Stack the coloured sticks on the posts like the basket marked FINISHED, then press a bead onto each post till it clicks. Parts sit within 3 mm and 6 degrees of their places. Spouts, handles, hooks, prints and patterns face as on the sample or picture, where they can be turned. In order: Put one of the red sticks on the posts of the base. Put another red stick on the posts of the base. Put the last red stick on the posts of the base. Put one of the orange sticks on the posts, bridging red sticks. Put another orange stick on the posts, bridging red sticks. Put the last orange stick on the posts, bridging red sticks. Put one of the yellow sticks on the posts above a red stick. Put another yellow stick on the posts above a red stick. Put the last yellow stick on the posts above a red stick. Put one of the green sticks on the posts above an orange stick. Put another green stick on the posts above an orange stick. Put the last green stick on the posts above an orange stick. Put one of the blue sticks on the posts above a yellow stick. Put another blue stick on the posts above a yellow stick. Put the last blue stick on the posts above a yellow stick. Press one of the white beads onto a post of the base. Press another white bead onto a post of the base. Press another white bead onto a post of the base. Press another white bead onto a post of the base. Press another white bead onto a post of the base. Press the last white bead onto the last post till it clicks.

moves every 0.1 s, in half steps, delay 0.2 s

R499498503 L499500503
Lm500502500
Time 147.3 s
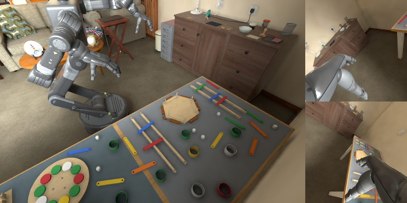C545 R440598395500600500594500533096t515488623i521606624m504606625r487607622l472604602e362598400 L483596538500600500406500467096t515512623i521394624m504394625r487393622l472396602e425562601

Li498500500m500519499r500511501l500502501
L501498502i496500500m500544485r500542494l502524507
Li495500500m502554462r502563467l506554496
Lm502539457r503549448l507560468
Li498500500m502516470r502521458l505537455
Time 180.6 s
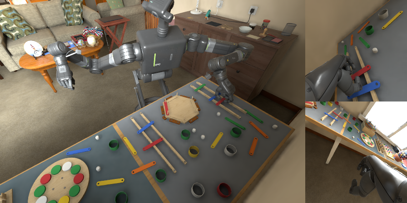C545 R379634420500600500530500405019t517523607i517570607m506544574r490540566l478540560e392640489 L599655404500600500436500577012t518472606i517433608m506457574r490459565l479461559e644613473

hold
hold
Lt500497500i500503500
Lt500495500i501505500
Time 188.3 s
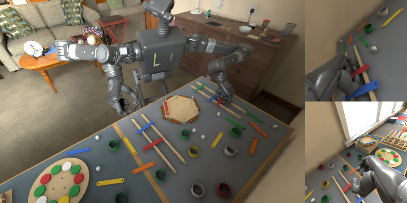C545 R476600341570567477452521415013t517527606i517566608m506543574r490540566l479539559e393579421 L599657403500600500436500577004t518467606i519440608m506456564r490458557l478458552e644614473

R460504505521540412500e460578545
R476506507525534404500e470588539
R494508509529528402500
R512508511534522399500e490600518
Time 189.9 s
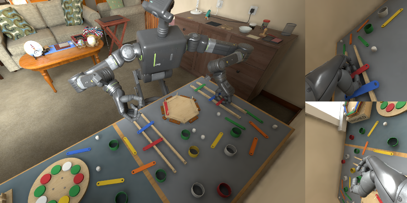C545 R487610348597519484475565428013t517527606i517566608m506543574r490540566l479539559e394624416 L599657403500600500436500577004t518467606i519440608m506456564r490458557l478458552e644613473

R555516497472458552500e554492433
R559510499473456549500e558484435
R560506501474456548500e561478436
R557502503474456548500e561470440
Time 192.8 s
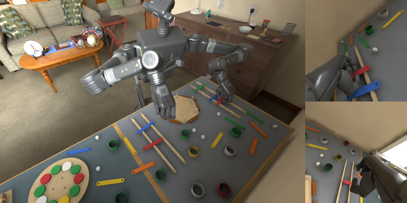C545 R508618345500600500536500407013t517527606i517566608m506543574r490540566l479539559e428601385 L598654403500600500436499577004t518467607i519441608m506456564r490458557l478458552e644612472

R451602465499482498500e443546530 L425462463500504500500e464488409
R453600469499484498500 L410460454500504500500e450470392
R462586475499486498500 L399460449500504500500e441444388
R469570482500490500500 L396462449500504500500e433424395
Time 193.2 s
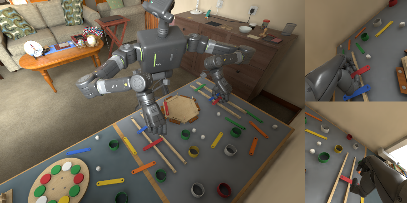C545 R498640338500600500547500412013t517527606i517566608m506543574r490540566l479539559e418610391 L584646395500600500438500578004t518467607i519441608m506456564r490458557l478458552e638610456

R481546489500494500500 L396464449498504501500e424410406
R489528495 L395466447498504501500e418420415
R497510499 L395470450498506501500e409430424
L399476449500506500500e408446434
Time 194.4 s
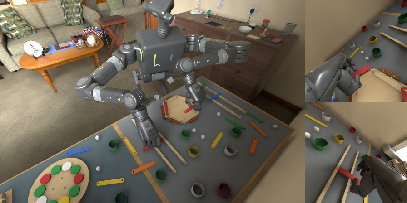C545 R494649335500600500551500414013t517527606i517566608m506543574r490540566l479539559e414615394 L546639376500600499442501582004t518467607i519441608m506456564r490458557l478458552e606587425

hold
R501498502
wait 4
R504498502 L502496503
Li500504499
hold
hold
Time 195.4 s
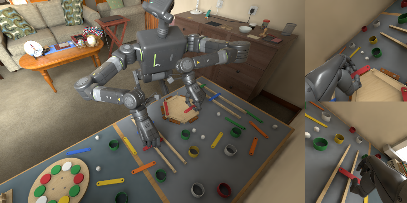C545 R494649335500600500551500414013t517527606i517566608m506543574r490540566l479539559e414615394 L546639376500600499443501582004t518467607i519441608m506456564r490458557l478458552e606587425

hold
R504510502500498500500 L502508503498500504500
R507524503 L502520503494500509500
R507532503 L504530502492498513500
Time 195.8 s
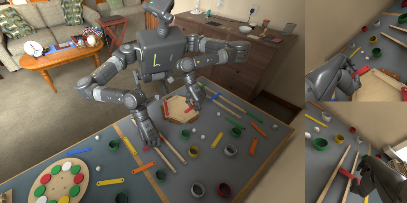C545 R495649335500600500551500414013t517527606i517566608m506543574r490540566l479539559e414615394 L546639376500600499443501582004t518467607i518441608m506456564r490458557l478458552e606588425

R504530502498500501500 L506530501490498514500
R501526502 L504526502493498512500
R499520503 L502524503
R499510503 L501520502
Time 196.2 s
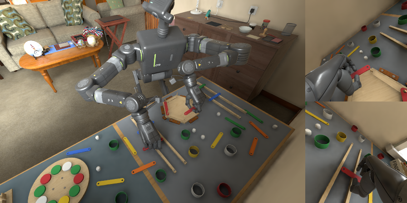C545 R495655335500600500551500414013t517527606i517566608m506543574r490540566l479539559e414618394 L547645376492600494442500581004t518467607i518441608m506456564r490458557l478458552e611593427

L501516502
Ri500501500 L501510502
hold
Rt501500500i500501501
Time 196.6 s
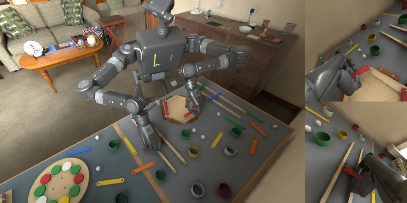C545 R495657335500600500551500414013t517527606i517566607m506543574r490540566l479539559e414618394 L547649376491599493442500581004t518467607i518441608m506456564r490458557l478458552e611596427

hold
hold
Rt500504501i500496501 L501506502
L501516502501500497500
Rt500504500i500496500 L501524502
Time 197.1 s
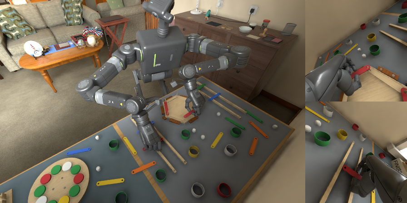C545 R495657335500600499551500414012t518528606i518566607m506543574r490540566l479539559e414618394 L547649376491599493442500581004t518467607i518441608m506456564r490458557l478458552e611596426

Rt500503500i500495500 L501524502502500496500
L501520502e496504498
Rt500502500i500496500 L501516502i501503498
Rt500500499i500500501 Lt500499499i500501499
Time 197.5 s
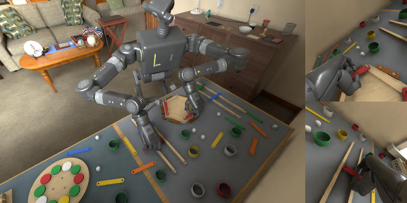C545 R495657335500600499551500414005t517533606i518561608m506543574r490540566l479539559e414618394 L547654376493600495442500581004t518467607i518441608m506456564r490458557l478458552e610598426

Ri500498499m500500499r500500499 Lt500501500i500499500
Rt501501498i501497498m500500497r500500497l501500497 L499498503t500502500i500499500
Rm500500497 Lt500503500i500498500
Rt500503499i500496499m500500497r500500497 Lt500506500i499493500m500501504r500501502l500501501
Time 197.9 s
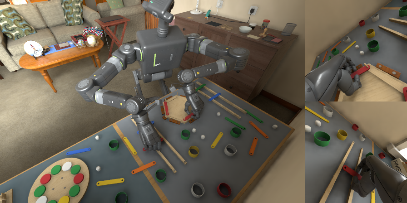C545 R495657335500600500551500414004t518533605i518560607m506543572r490540564l479539558e414618395 L547655376493600495441500581006t518469607i518440608m506456564r490458557l478458552e610598426

Rm500500497r500500497l501500497 Lt500504500m500500506r500501504l501502505
Rm500500497r500500497 Lt500502500m500500506
Rm500500497r500500497 Lm500500505l500501503
Ri501496499m500500497l500501498 Lm500500504r500500502l500500502
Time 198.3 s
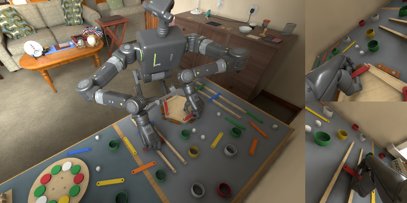C545 R495657335500600499551500414004t518533606i518560607m506543569r490540561l479539555e414618395 L547655376493600495442500581013t518473606i517433608m506456570r490459561l479460556e610598426

hold
Rt500502499m500501498r500501499 Lr500500502l500500502
Lr500500502
Rr499501499l500501499 Lr500500502
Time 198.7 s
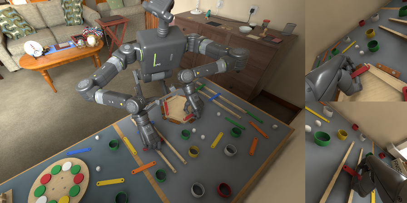C545 R495657335500600500551500414004t518533606i519560607m506544565r491540559l479540553e414618395 L547655376493600495442500581013t518473606i517433608m506456574r490459564l478461559e610598426

R502498503 L506492501r500500502l501500501
R502490503 L512482499500496500500
R502482503r500501499 L527472494500488500500r500501501
R503474505500498500500 L546468489500478500500
R508470512500492500500 L568470484502470499500
R514466522500484500500 L581476480502464499500
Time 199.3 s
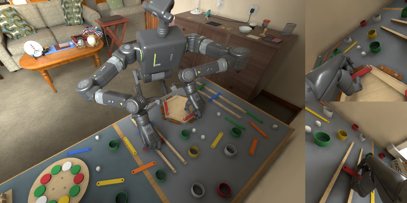C545 R495655335500600500552500414004t518533606i519560608m506544565r490541558l479541552e414617394 L551651375493600494436500577013t518473606i517433608m506456574r490460566l479461559e611596427

R520466534500474500500 L588482478502460499500e524492518
R527466544500466500500t500503499i500495498r500501500 L588486478502460499500e520492516
R531472551500460500500 L589488479502460499500e516494513
R534474555500458500500t500503499 L588492478502460499500e515500512
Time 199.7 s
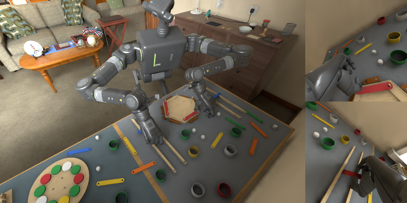C545 R498650340500600500561500421002t518534605i519557607m506544565r490542557l479541552e414615394 L565648371495600494421499561013t518473606i517433608m506456574r490460566l479461559e616595430

R534478555500456500500t500500501i500500502m500499510r500498509l500498508 L588494478502458499500e511502509
R534480555500456500500t500502502i500497502 L590496477502458499500e509504506
R535482553500456500500t499503501r500499506 L588496478502460499500e505504504
R533484553500458500500t500504501i501496500 L587498479502460499500e504506502
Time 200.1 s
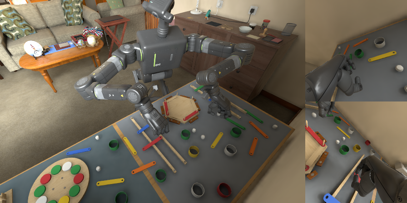C545 R504645350500600500581500441000t518536606i519555608m506543570r490541563l479539557e414614394 L582647366497600495407499538013t518473606i517433608m506456574r490460566l479461559e618595432

R524488537500470500500t500504500 L562498485502472499500e499502498
R510494519t500504500i500498499
Rt500502498i500497498m500500499l501500499
Rt500502498i500496498m500500497r500500497l501501498
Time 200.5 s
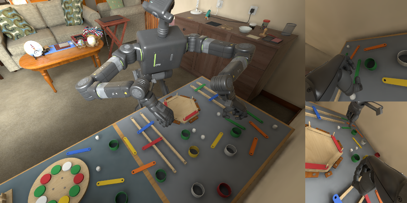C545 R510643358500600499593500463000t517540607i519552609m506543574r490540566l478539560e416614392 L596647362498600496401499516013t518473606i517433608m506456574r490460566l479461559e619595433

Rm500500497l501500497
R501498502m500500497r500500497 L501498502
Rm500500497r500501498l500500498
Rr500501498
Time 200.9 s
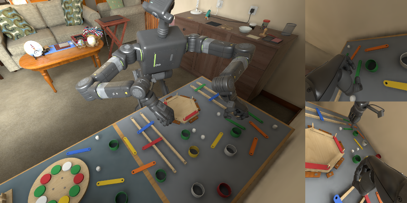C545 R509643358500600499593500462000t517540606i519551608m506543572r490540563l479539557e416614392 L596647362498600496401499516013t518473606i517433608m506456574r490460566l479461559e619595433

Rm500500498l500501499
Rt501502499i501498499l500501499
hold
hold
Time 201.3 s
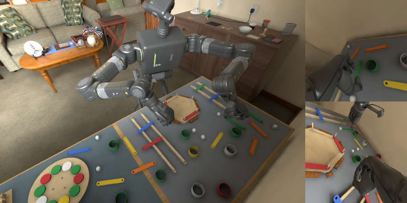C545 R510643358500600499593500462000t517540606i519551608m507544569r490541561l479540556e416614392 L596647362498600496401499516013t518473606i517433608m506456574r490460566l479461559e619595433

Ri500498498
Rr500500499
hold
hold
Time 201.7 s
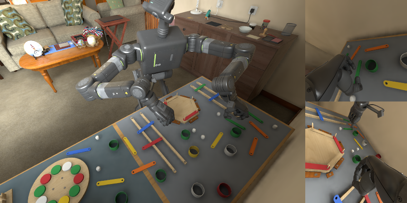C545 R510643358500600499593500462000t518540606i519551608m506543568r490541561l479540555e416614392 L596647362498600496401499516013t518473606i517433608m506456574r490460566l479461559e619595433

Rt500501499
Ri500499499
hold
hold
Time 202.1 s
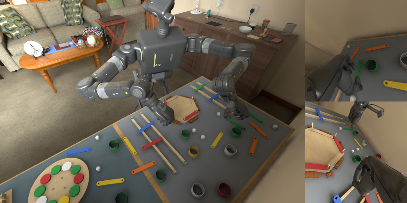C545 R510643358500600499593500462000t518540606i519551607m507543568r490541560l479540555e416614392 L596647362498600496401499516013t518473606i517433608m506456574r490460566l479461559e619595433

R496492498500504500500 L510492501500496500500
R492486491500510500500t500499500i500501500m500500501r500500501l500500501 L522486497500490500500
R484486479500520500500t500493501i499509500m500500502r500500502l500500502 L542484491502480499500
R477492469500528500500t500488500i499515500m500501504 L559490485503472501500
R470500462500536500500t500489501i498513500r500500502l500500502 L576498481503464501500
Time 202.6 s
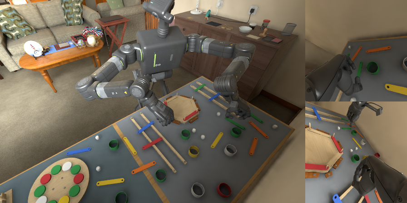C545 R508641356500600500590500457000t517538606i519554607m507543569r490541561l478540556e416614392 L600645361499600496401499510013t518473606i517433608m506456574r490460566l479461559e619594432

R467506457500540500500m500500502r500500502l500500502 L586504477503460501500
R466510455500542500500t500498500m500499502 L588510478503460498500
R466512455500542500500r500500502 L587514479503460498500
R464516457500542500500l500499501 L574516482503466498500
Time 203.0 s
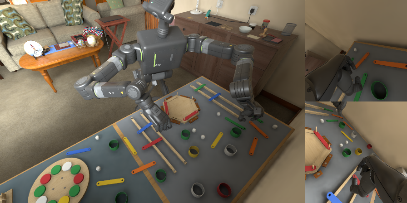C545 R502642348500600500576500436014t517527607i517567608m507544573r490541564l478540558e414613394 L615646357499600498401499485013t518473606i517433608m506456574r490460566l479461559e615596430

R465518458498540501500i500499500r500499501 L561516486502472499500
R471518464498534501500r500499501l501499501 L538514492502482499500
R478516471500528500500 L522512497499490498500
R486514483500518500500 L509506499
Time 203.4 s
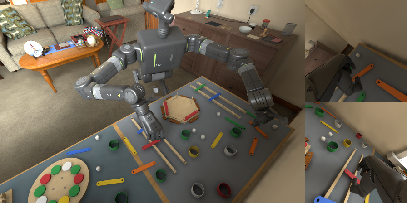C545 R495647339500600500555500417013t517527606i517566608m507543574r490540566l479539560e413614394 L628650354500600501406500466013t518473606i517433608m506456574r490460566l479461559e609599425

R492510491500510500500
R496506498498504501500 L502498503500500500500
hold
hold
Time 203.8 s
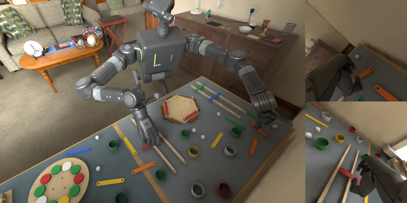C545 R493649336500600500549500413013t517527606i517566608m507543574r490540566l479539560e413615395 L629651353500600500406500465013t518473606i517433608m506456574r490460566l479461559e608600424

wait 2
R504510502
R506524501
R506534501
R503532501e501508502
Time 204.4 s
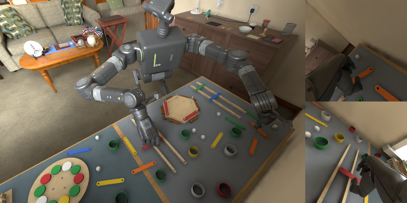C545 R494650336500600500549500413013t517527606i517566608m507543574r490540566l479539560e413616395 L629650353500600500406500465013t518473606i517433608m506456574r490460566l479461559e608600424

R501526502499500498500
R499518503
R499510503
hold
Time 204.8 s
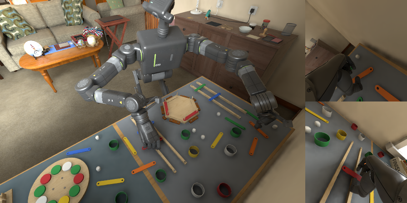C545 R494656336500600500549500413013t517527606i517566608m507543574r490540566l479539560e413618395 L629650353500600500406500465013t518473606i517433608m506456574r490460566l479461559e608600424

hold
Rt500505500i500496500
L499498503
Ri500496500
Ri500496501
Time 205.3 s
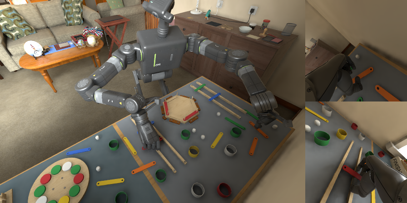C545 R494657336501600500549499413008t517530606i518563607m507543574r490540566l479539560e413618395 L629650353500600500406500465013t518473606i517433608m506456574r490460566l479461559e608600424

Ri500496501
Rt500502500i500496500
Rt500503500i500495500
R501502504t500500499i500499500
Rt501502498i501497498m500500498r500500498l500500498
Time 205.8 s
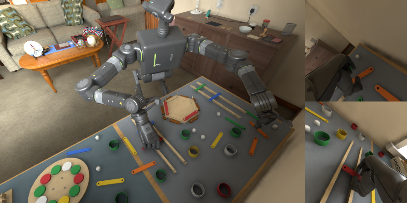C545 R494657336501600499549499413004t517532607i518560608m507543574r490540566l479539560e413618395 L629650353500600500406500465013t518473606i517433608m506456574r490460566l479461559e608600424

Rm500500497r500500497
Rt500504499i500496499m500500497l501500497
Ri500496499m500500497r500500497
Rt500503499m500500497r500500497l501500497
Rm500500497
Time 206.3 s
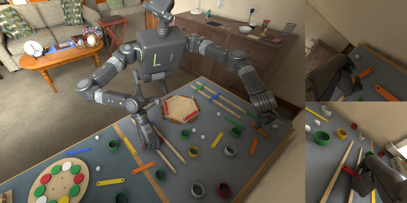C545 R494657336501600499549499413004t518533606i518560607m507543571r491540563l479539557e413618395 L629650353500600500406500465013t518473606i517433608m506456574r490460566l479461559e608600424

Rm500500497r500500497l500500498
hold
R499494503m500501498r499501498l500501498
R499486503
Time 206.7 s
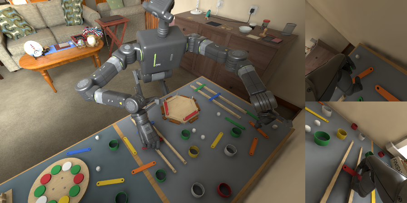C545 R494657336501600499549499413004t518533606i518560607m507543566r491540559l479539554e413618395 L629650353500600500406500465013t518473606i517433608m506456574r490460566l479461559e608600424

R502478503
R504472507500498500500m500500499r500502499l500501499
R511468517500488500500
R518464527500478500500
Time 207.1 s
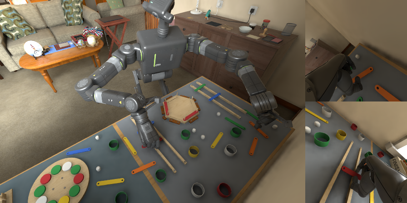C545 R494654337500600500550500413004t518533606i518560608m507544565r490541558l479540553e413617395 L629650353500600500406500465013t518473606i517433608m506456574r490460566l479461560e608600424

R525466538500468500500
R531468547500462500500
R534474555500458500500
R535476553500456500500
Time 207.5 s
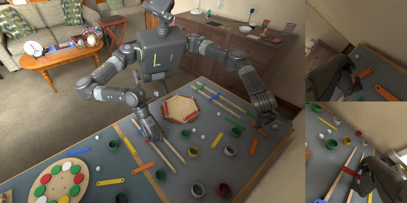C545 R499648343500600500565500424004t518533606i518560608m507544564r490542557l479541552e413615395 L629650353500600500406500465013t518473606i517433608m506456574r490460566l479461559e608600424

R535480553500456500500
R535482553500456500500
R535484553500456500500e512494490
R535484553500456500500
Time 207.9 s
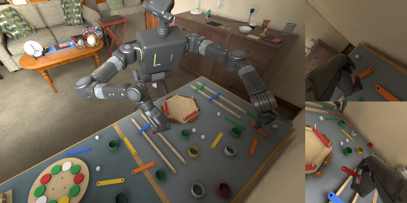C545 R505645353500600500584500445004t518533606i518560608m507544564r490542557l479541552e414615394 L629650353500600500406500465013t518473606i517433608m506456574r490460566l479461559e608600424

R535484553500456500500
R534486555500458500500
R534486555500456500500
R535488553502456499500
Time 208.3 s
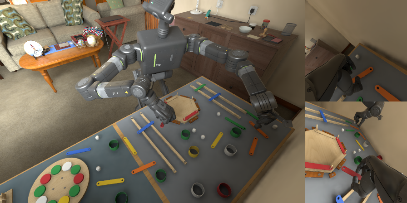C545 R512642364500600499597500475004t518533606i518560608m507544564r490542557l479541552e417614392 L629650353500600500406500465013t518473606i517433608m506456574r490460566l479461559e608600424

R535488553502456499500
R535488553500458500500
R534488552500458500500
R534488552500458500500
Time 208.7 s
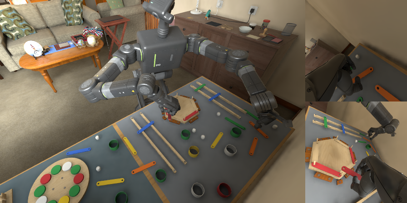C545 R518640373500600500600500501004t518533606i518560608m507544564r490542557l479541552e423615389 L629650353500600500406500465013t518473606i517433608m506456574r490460566l479461559e608600424

R534490552500458500500
R534492555500456500500
R534492555500456500500e550498481
R535492553500456500500
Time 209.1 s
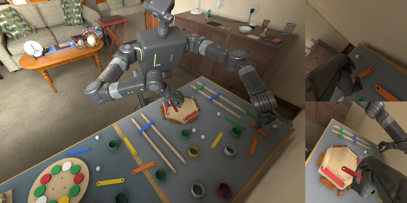C545 R525638382500600500596500529004t518533606i518560608m507544564r490542557l479541552e431616385 L629650353500600500406500465013t518473606i517433608m506456574r490460566l479461560e608600424

R535492553500458500500
R534492552500458500500
R533492553500456500500
R534492555500456500500
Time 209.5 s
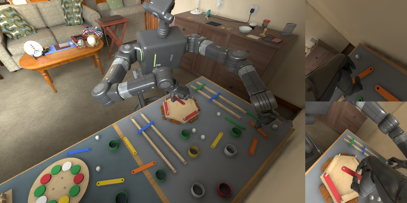C545 R532637393500600500582500558004t518533606i518560608m507544564r490542557l479541552e441616382 L629650353500600500406500465013t518473606i517433608m506456574r490460566l479461560e608600424

R534494555500458500500
R534496555500458500500
R534498552500458500500
R532498548500458500500
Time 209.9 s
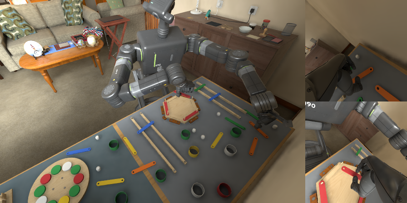C545 R538636402500600500564500576004t518533606i518560608m507544564r490542557l479541552e454616380 L629650353500600500406500465013t518473606i517433608m506456574r490460566l479461559e608600424

R527500544500464500500e560496501
R521502536500470500500e547496502
R513508523500482500500
R505512511
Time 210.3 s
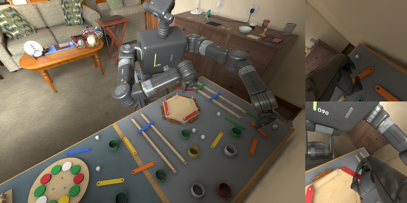C545 R544637410500600500544500590004t518533606i518560608m507544564r490542557l479541552e465615380 L629650353500600500406500465013t518473606i517433608m506456574r490460566l479461559e608600424

R498512504
hold
R498498501
hold
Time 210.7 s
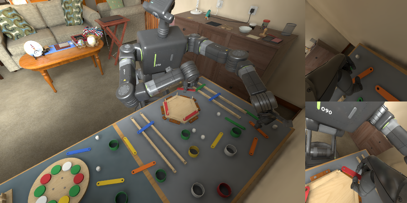C545 R544639412500600500540500591004t518533606i518560608m507544564r490542557l479541552e466617380 L629651353500600500406500465013t518473606i517433608m506456574r490460566l479461559e608600424

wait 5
R496500501
hold
hold
hold
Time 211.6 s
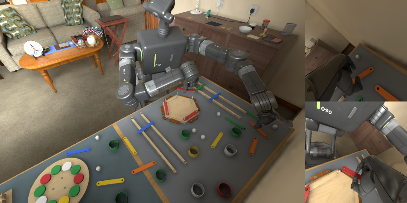C545 R544639412500600500541500591004t518533606i518560608m507544564r490542557l479541552e466617380 L629651353500600500406500465013t518473606i517433608m506456574r490460566l479461559e608600424

R498506501502500503500 L498514504
R498514501504500509500 L498528504
R498520501507500514500 L498540504e495518496
R498520501507502517500 L498536501
R498520501507502517500 L498528501
